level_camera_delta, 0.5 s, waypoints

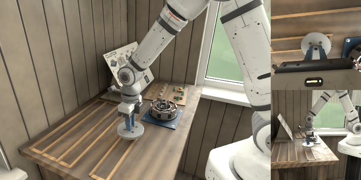R -17 445 584, -1 100 1, 43 0 90, 21. Base. Camera 507, 0 44 90, 100 -1 0

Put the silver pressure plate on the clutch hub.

R624425628500500499479 B500500500
